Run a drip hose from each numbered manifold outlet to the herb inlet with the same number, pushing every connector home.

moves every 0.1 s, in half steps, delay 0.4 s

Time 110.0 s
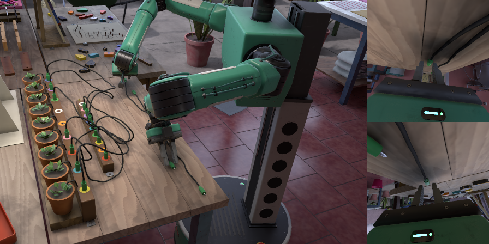C532 R447696648491571570401500487023e481609684 L507697491531570436590499543023e503609448

hold
hold
R501502498500500500477 L503502500500500500477
hold
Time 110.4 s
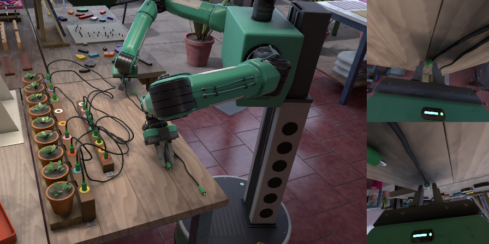C532 R447698648491571570401500487023e481610683 L505698490531571436590500543023e504609448

hold
R504502501
hold
hold
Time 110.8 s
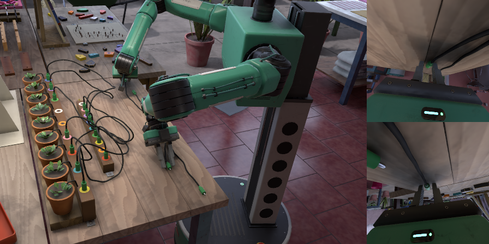C532 R447699648491570571401500488017e480610683 L505699490530570436590500543018e503610449

R504482495496502502500 L502484504502500501500e500488503
R503460487495502506500e505474504 L498464509503498505500e507474495
R498442480490504518500 L494446513510492513500e520464486
R497438473485504527500 L493442515513486522500
R495438469481506531500 L491442516516484524500
R492440469480506533500 L489442516518484526500
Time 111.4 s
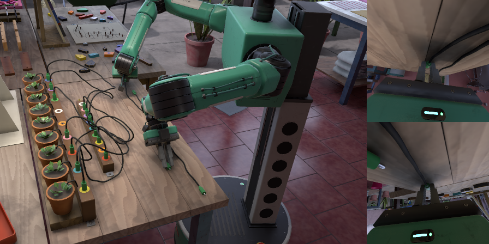C532 R447698647491571570401499488013e481610683 L505698490530571436591500543013e503609449

R490442468480506533500 L486444517518484526500
R490442468480506533500 L486444517515482526500
R490442462480506533500 L484446515515482526500
R487444457478504531500 L478450513516484527500
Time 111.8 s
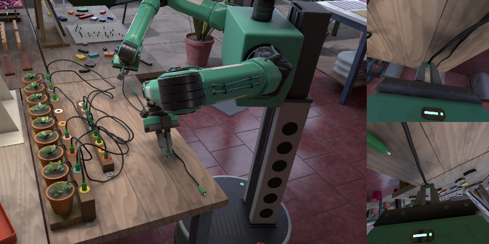C532 R446685642480575563402481492013e484603687 L503687493525580445586508550013e510601443

R483444443474504528500 L474456509518484526500
R476444430469504524500e496482486 L469458508518482526500e538486477
R472454413466502515500 L464462506516482527500
R467462400465498507500 L459466505516484527500
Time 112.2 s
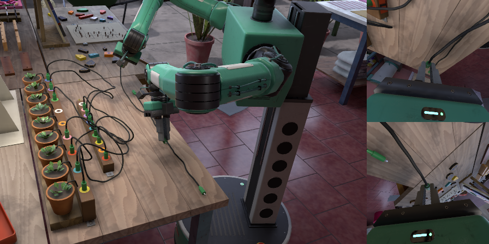C532 R443673635464577552410457501013e487598690 L499675497514589458576517562013e519596436

R465474394466496500500 L455470501516484527500
R463480389464496496500 L450472500516484527500
R463484389464494493500e474514451 L446478499518484526500
R463482389464494493500e475514449 L443480496518484526500
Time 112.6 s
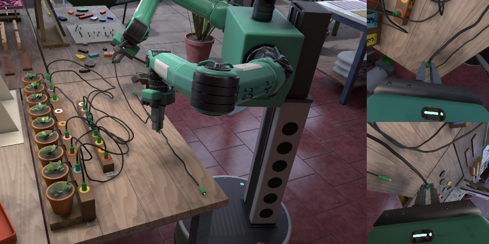C532 R438662620452580536418445514013e486595688 L492666498501595470564523574013e527593431

R463482389464494493500 L441482495516484527500
R463482389465494491500 L441486495518484528500e516510490
R463480389467494493500 L447494497518482528500
R463480389466494494500 L454502498516482527500
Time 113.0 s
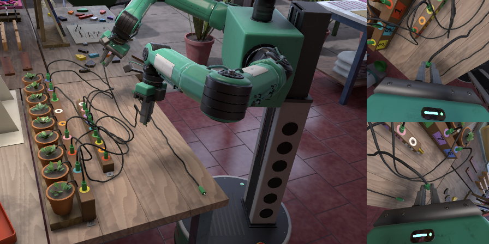C532 R430657596454588514416452525013e480597678 L481661498485597481550524583013e533594427

R464480388464494493500 L462512499516484527500
R463480389464494493500 L467520501516484527500
R466484392464494493500 L476530503516484527500
R471492396463494494500 L483538504516484527500
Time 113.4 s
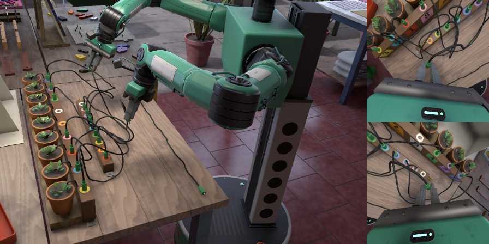C532 R422653572460591489412465533013e475601666 L469659497467594491534521592013e537597425

R480520409461494493500 L489546507516484527500
R492550427461494493500 L493550508518484526500e505536494
R505576449464494493500 L495552509516484524500
R511584465468494494500 L496548507515486523500
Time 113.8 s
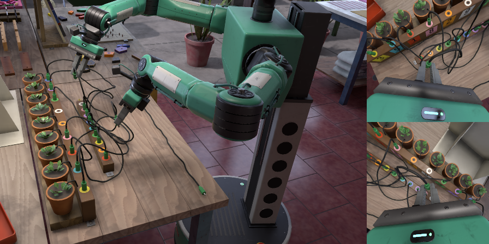C532 R414649548466587465409480536013e471608653 L461664497450587496519515597013e540603422

R510570482480496496500 L499540504510492516500
R508546494490498499500 L502530501503496508500
R506522500 L503516500
hold
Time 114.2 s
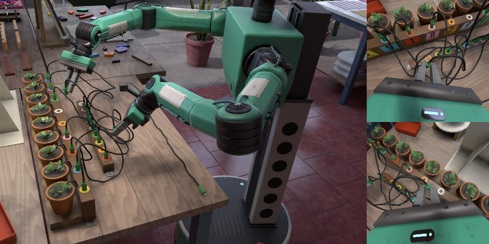C532 R412658531473576441407495536013e470623646 L459674498435576500505505600013e541611421

L500498503500500500500
hold
hold
hold
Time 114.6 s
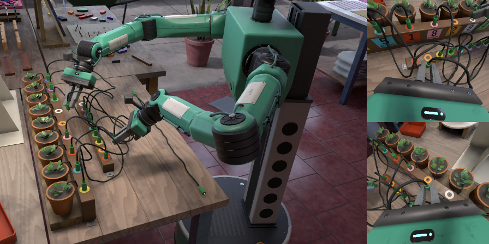C532 R413669528475570433406500534013e471633647 L459682498429571500500500600013e541616420

hold
hold
L502496504
R503498503
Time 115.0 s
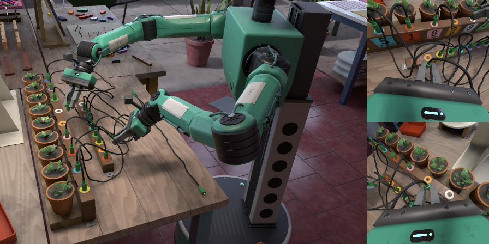C532 R413669528476571434406500534013e471633647 L458682498429571500500500600013e541616421

hold
L503498503
hold
hold
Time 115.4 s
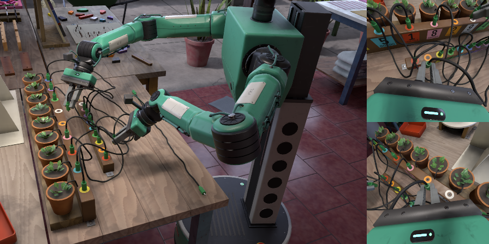C532 R413669528476571434406500534013e471633647 L458682498429571500500500600013e541616421

hold
hold
hold
hold
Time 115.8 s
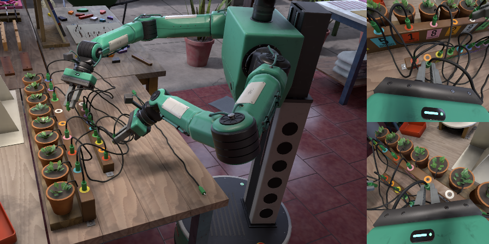C532 R413669528476571434406500534013e471633647 L458681499429571500500500600013e541616421

hold
hold
R496502489 L486504501
R491506474501500498500 L470510501e475496510
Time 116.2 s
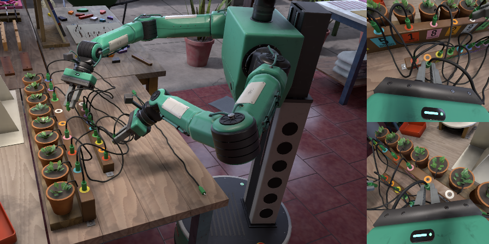C532 R413669528476571434406500534013e471633647 L458681499429571500500500600013e541616421

R487512463 L460514500501500498500
R486514464 L460516500
R492516475502502501500 L473516501
R498514487 L489516504
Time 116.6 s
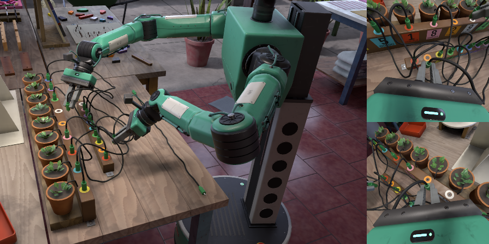C532 R413670528476571434406500534013e471633646 L457682499429571500500500600013e540616421

R501514496 L496516505
R503516500 L496516505
R502518501501500498500 L497518503500500497500
R503518503 L502520501
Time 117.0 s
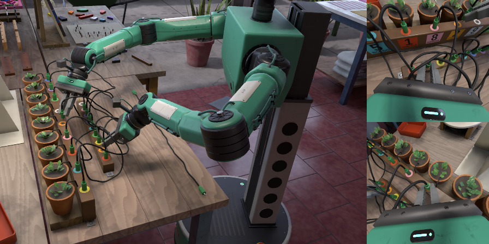C532 R410673520476572435406500534013e471634637 L449686498430571500500500600013e535617423

R503518503504500498500 L504520501500500494500
L503520500500500494500
hold
hold
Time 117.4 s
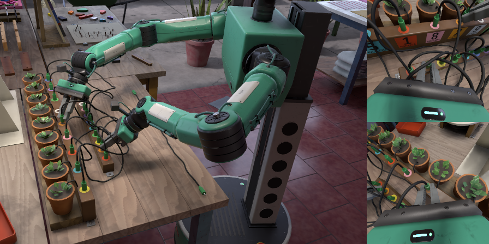C532 R410676519476572435406500535013e471635635 L448689499430571500500500600013e533618424

R503520503 L503520500
R502528501505498497500 L503526500499500492500
R502538501507498495500 L503534500e486500507
R502544504510500495500 L503540500501500490500
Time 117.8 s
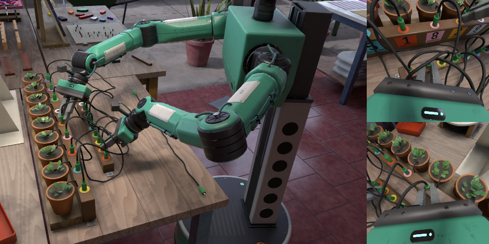C532 R410676519475572435406499535013e471636635 L448689499429571500500500600013e533619424

R502546504 L503544500
R502546504
R502540504
hold
hold
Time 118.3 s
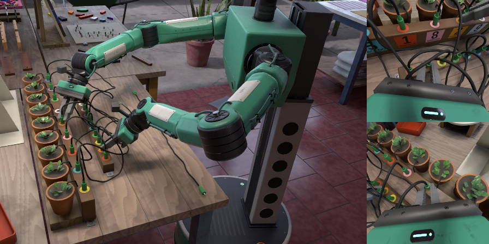C532 R410677519475572435406499534013e471636634 L448690499429571500500501600013e532619425

R500520503504500495500 L502518501501500493500
R502502501501500496513 L502504501501500496513
R502498501501500498500 L502500501500500497500
hold
hold
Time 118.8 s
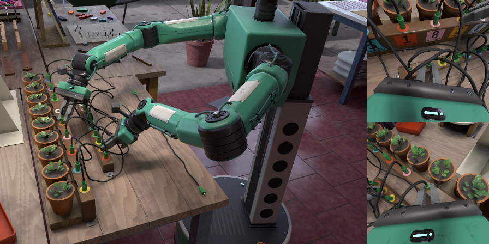C532 R410678519475571435406498535013e471637634 L448690499429570500500500600013e532619425

R502492504500500500500 L504494501
R507482516 L519480503
R514466530 L534464503
R519444548507498501497 L550442503495504493497
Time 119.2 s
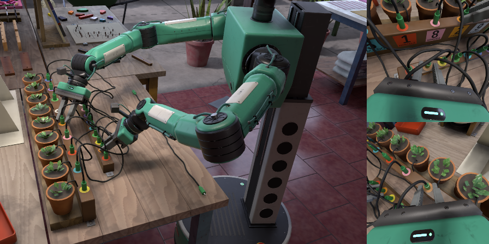C532 R410679519476572435406500535025e471637635 L448691499430571500500500600026e533619424

R524428558514494499500 L560426501490508484497e530456489
R523422556523490501500e494430526 L554422501487514478500e524444494
R521426552531488500500 L544428501484516473500
R521434552534486500500 L540432500483518470500
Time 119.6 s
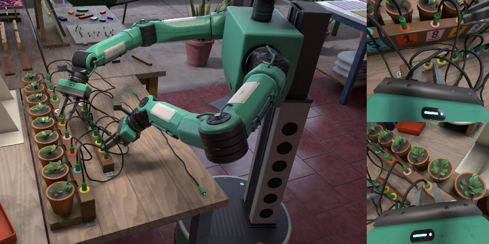C532 R410675522476572435406500535026e471635639 L451687498430571500500500600026e536618423

R526450556534486500500 L541438498482518469500
R530464563534486500500 L545446494482518469500
R538480569536486502500 L552456489481518470500
R543498576536488502500 L558468481481518470500
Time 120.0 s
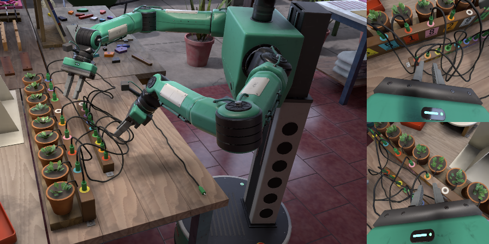C532 R415659533478581445404494528026e470621646 L462671498441581499509508599023e542608421

R546508579534488500500 L562478477482518469500e511480499
R547516580535486499500 L567492471482516469500e517486496
R548516583537486500500 L572500465481516470500e521494494
R549518584536486502500 L575506462481518470500
